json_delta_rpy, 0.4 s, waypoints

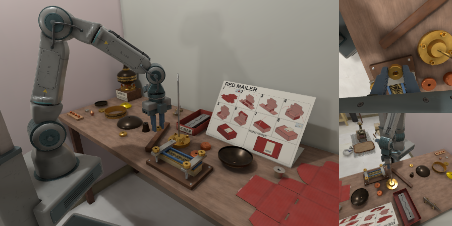R 271 -357 125, -1 1 -100, 83 -56 -1, 26. Base. Camera -451 -653 528, 87 29 -40, 31 -95 -3

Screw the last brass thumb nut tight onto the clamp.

{"arm": {"position": {"x": -1.5, "y": -49.6, "z": 0.1}, "rotation": {"roll": -0.1, "pitch": -0.4, "yaw": 41.5}, "grip": 0.00}, "base": {"forward": 0.0, "left": -0.1, "turn_left": 0.0}}
